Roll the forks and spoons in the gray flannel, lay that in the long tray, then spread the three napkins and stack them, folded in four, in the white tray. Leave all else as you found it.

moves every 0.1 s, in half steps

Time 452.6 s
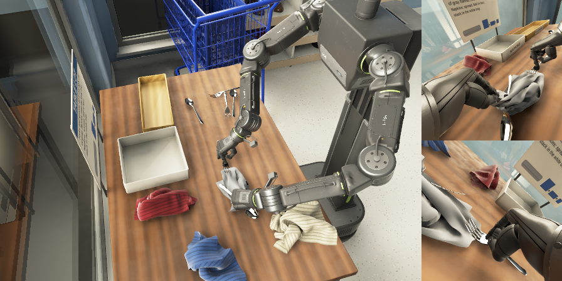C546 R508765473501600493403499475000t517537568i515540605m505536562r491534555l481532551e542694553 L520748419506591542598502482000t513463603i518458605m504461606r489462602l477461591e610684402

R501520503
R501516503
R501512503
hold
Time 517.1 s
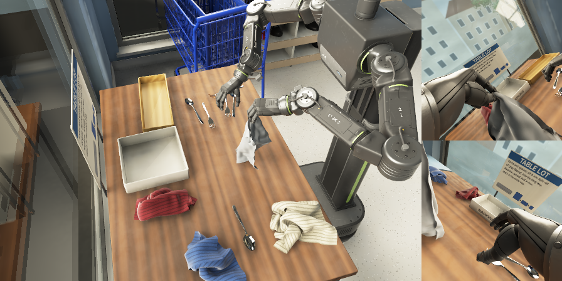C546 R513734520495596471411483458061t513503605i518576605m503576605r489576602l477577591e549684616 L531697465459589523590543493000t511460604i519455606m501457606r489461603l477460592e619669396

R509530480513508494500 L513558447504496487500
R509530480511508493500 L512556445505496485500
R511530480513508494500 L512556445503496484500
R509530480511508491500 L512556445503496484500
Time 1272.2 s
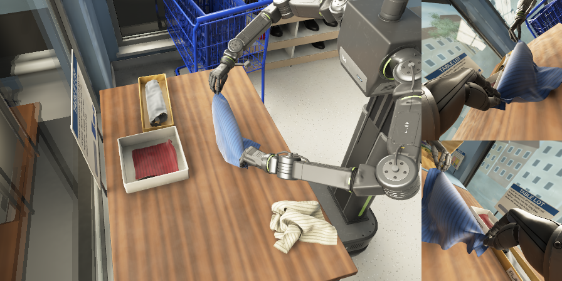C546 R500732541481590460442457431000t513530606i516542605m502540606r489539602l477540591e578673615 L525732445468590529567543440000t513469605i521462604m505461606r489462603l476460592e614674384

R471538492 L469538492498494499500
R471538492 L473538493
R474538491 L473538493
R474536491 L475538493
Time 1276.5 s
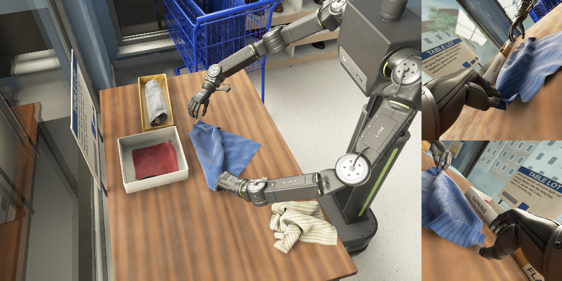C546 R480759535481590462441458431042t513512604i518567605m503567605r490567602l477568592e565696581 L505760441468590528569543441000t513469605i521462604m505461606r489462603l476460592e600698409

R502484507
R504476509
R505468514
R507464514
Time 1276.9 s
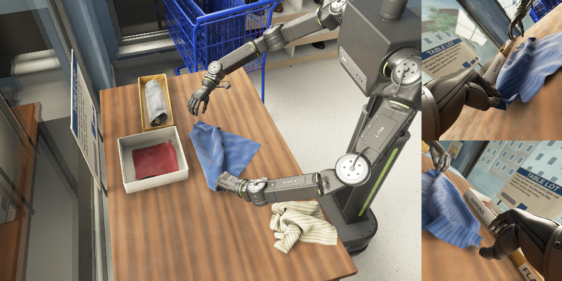C546 R480756537481590462441458431042t513512604i518567605m503567605r490567602l477568592e566694585 L505760441468590528569543441000t513469605i521462604m505461606r489462603l476460592e600698409

R504462516
R504462516
R505464514
R505466512
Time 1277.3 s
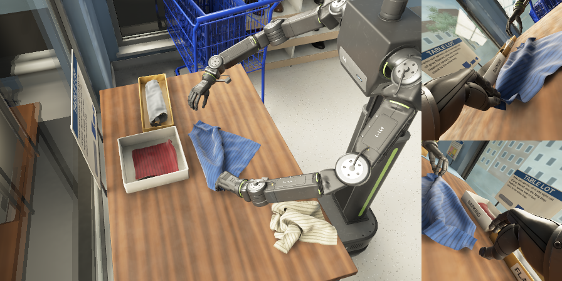C546 R481750540480590462441458431042t513512604i518567605m503567605r490567602l477568592e567692590 L505760441468590528569543441000t513469605i521462604m505461606r489462603l476460592e600698409

R504474509
R503480505
hold
hold
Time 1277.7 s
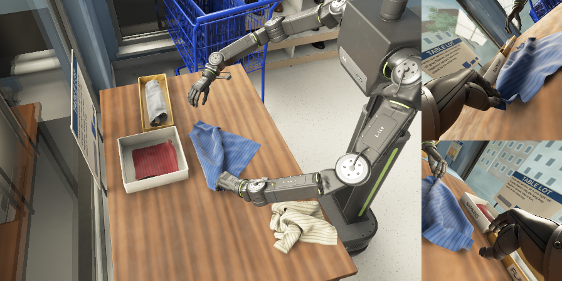C546 R481747541480590462441458431042t513512604i518567605m503567605r490567602l477568592e567690593 L505760441468590528569543441000t513469605i521462604m505461606r489462603l476460592e600698409

hold
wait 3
Re502510492
Re508520488
Re511532482
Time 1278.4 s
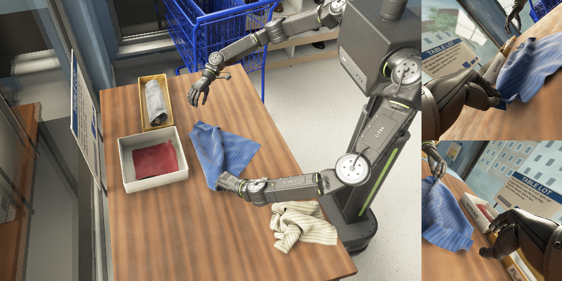C546 R481747541481590462442458431042t513512604i518567605m503567605r490567602l477568592e568691593 L505760441468590528569543441000t513469605i521462604m505461606r489462603l476460592e600698409

Re515536477
Re516538473
R506498500e515534475
R512498495e514526485
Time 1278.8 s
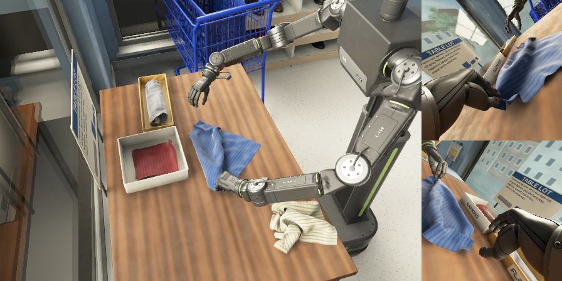C546 R481747541481590461442458431042t513512604i518567605m503567605r490567602l477568592e571697589 L505760441468590528569543441000t513469605i521462604m505461606r489462603l476460592e600698409

R520496489502500499500e515516500
R533494478507500498500e519508515
R548492467509500496500e521500530
R560490456512500495500
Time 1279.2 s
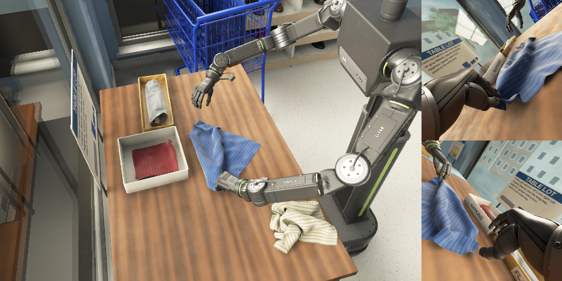C546 R486746537482592465441462429042t513512604i518567605m503567605r490567602l477568592e574699592 L505760441468590528569543441000t513469605i521462604m505461606r489462603l476460592e600698409

R569490450512500495500
R573490445512500493500
R575490446510500492500
R575490446510498492500
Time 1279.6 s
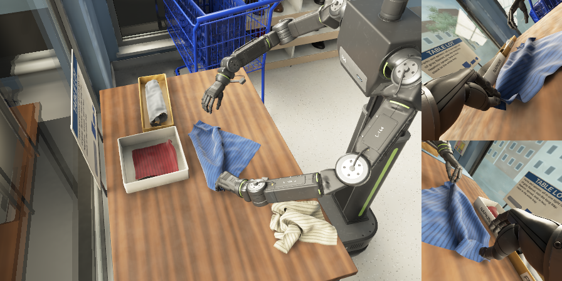C546 R498745528485595472439469427042t513512604i518567605m503567605r490567602l477568592e577696598 L505760441468590528569543441000t513469605i521462604m505461606r489462603l476460592e600698409

R575490446510498492500
R575490446512500493500
R573494445512500493500
R570498447512500493500
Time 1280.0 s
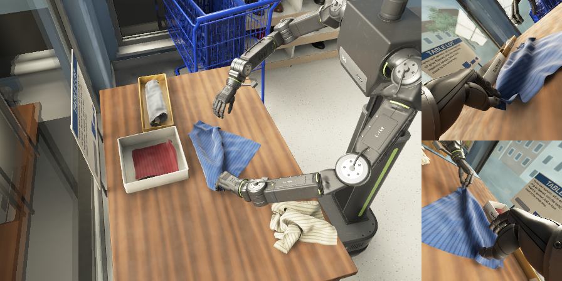C546 R510744519489597479438477425042t513512604i518567605m503567605r490567602l477568592e579696600 L505760441468590528569543441000t513469605i521462604m505461606r489462603l476460592e600698409

R566506447512500493500
R561514450512500495500
R559520452512500495500
R559524452512500495500
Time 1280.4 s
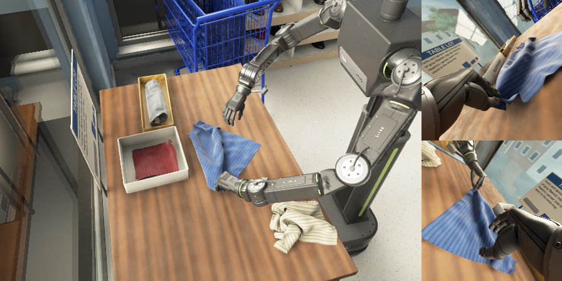C546 R520747511492599486438484423042t513512604i518567605m503567605r490567602l477568592e581701596 L505760441468590528569543441000t513469605i521462604m505461606r489462603l476460592e600698409

R559524452510500494500
R559526452510500494500
R556526453511500497500
R557524451511500497500
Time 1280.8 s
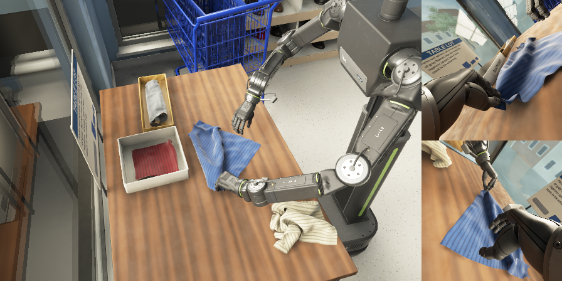C546 R529751503495600492437491423042t513512604i518567605m503567605r490567602l477568592e583706591 L505760441468590528569543441000t513469605i521462604m505461606r489462603l476460592e600698409

R554524453511500497500
R551522458509500496500
R543518464507500496500
R534514474507500498500
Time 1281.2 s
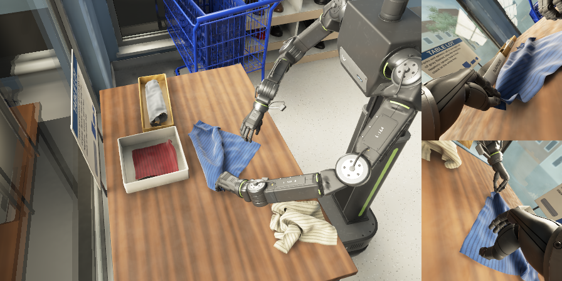C546 R537755496497600497437496422042t513512604i518567605m503567605r490567602l477568592e585711584 L505760441468590528569543441000t513469605i521462604m505461606r489462603l476460592e600698409

R521508483
R513504491502500499500
hold
hold
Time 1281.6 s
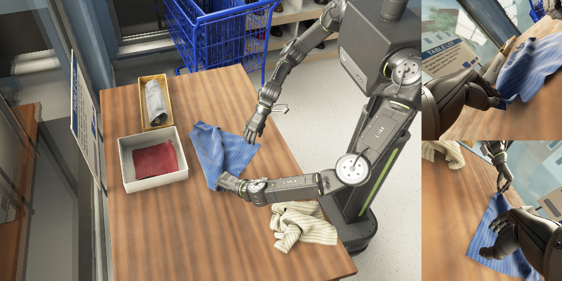C546 R539756494498600499437498422042t513512604i518567605m503567605r490567602l477568592e586713582 L505760441468590528569543441000t513469605i521462604m505461606r489462603l476460592e600698409

hold
R501504502
R501512502
R502524501
R501532498
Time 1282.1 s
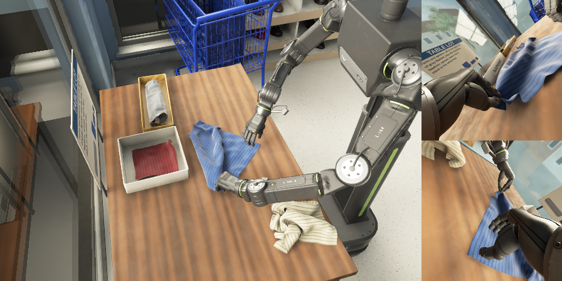C546 R539758495498600499437498422042t513512604i518567605m503567605r490567602l477568592e586713582 L505760441468590528569543441000t513469605i521462604m505461606r489462603l476460592e600698409

R502536499
R502536499
R502530501
R502524501
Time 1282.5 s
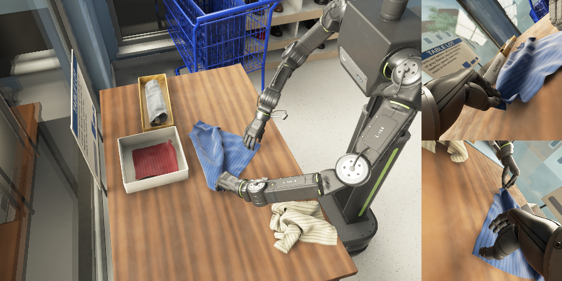C546 R539764494498600499437498422042t513512604i518567605m503567605r490567602l477568592e588714580 L505760441468590528569543441000t513469605i521462604m505461606r489462603l476460592e600698409

R502520501
R502518501
R502516501
R501514502
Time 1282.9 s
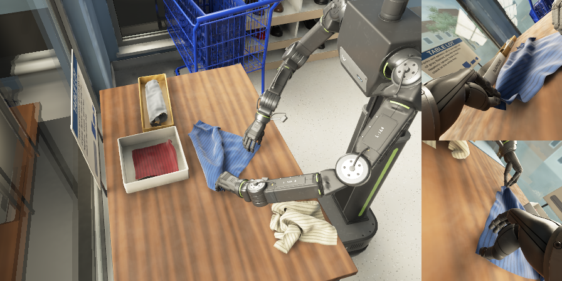C546 R539767494498600499437498422042t513512604i518567605m503567605r490567602l477568592e588715580 L505760441468590528569543441000t513469605i521462604m505461606r489462603l476460592e600698409

R501510502
R502506501
R502506501
hold
hold
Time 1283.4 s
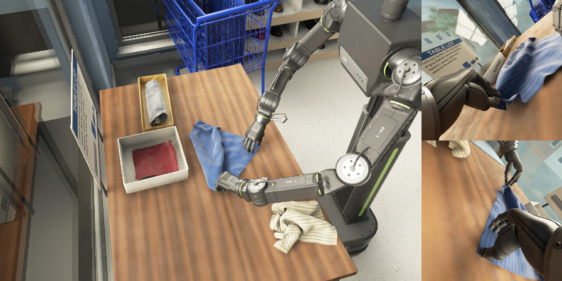C546 R539768494498600499437498422042t512512604i518567605m503567605r490567602l477568592e588715579 L505760441468590528569543441000t513469605i521462604m505461606r489462603l476460592e600698409

Rt500503500i500497500m500497500r500497500l500497500
Rt500506500i500495500m500495500r500495500l500495500
Rm500495500r500495500l500495500
Ri500495500m500495500r500495500l500495500
Ri500496500m500495500r500494500l500495500
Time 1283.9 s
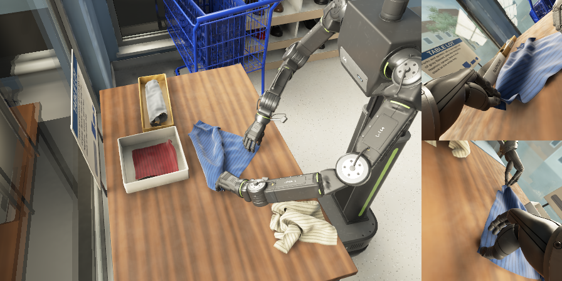C546 R539768494498600499437498422036t512513604i518561605m503561605r490562602l477563592e588715579 L505759441468590528568543441000t513469605i521462604m505461606r489462603l476460592e600698409

Rt501505500i500496500m500495500r500494500l500495500
Ri500496500m500495500r500494500l500495500
Rt501506500i500496500m500495500r500494500l500495500
Ri500496500m500494500r500494500l500495500
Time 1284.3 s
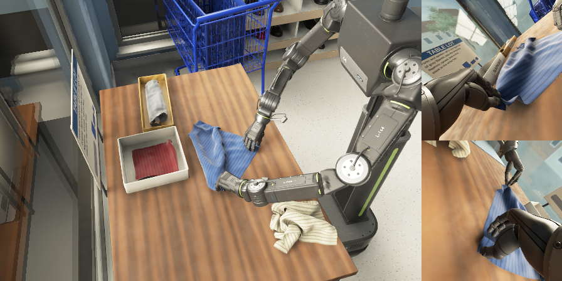C546 R539768494499600499437498422029t512514605i518556605m503556605r490554603l477556592e588715579 L505759441468590528568543441000t513469605i521462604m505461606r489462603l476460592e600698409

Rt501506500i500496500m500494500r500494500l500495500
Rt501507500i500496500m500494500r500494500l500495500
Rt500507500i500496500m500494500r500494500l500495500
Rt500508500i500496500m500494500r500494500l500495500
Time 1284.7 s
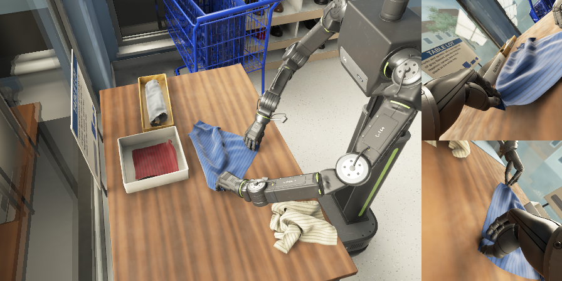C546 R539768494499600499437498422021t512517605i518551605m503548606r490547603l476550592e588715579 L505759441468590528568543441000t513469605i521462604m505461606r489462603l476460592e600698409

Rt501509499i500495500m500494499r500494499l500495500
Rt501509499i500495500m500494499r500494499l501495500
Rt501509500i500495500m500494500r500495500l501494500
R500504500i500495500m500495500l500494500
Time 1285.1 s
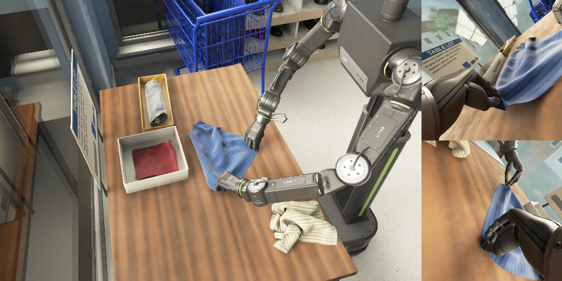C546 R539768494498600499437498422008t512524605i518546606m503541605r490540602l477544592e588715579 L505759441468590528569543441000t513469605i521462604m505461606r489462603l476460592e600698409

Rt500507500i500494500l500496500
R501504502t500509500i500494499
Rt500510499i500495498
R501502502
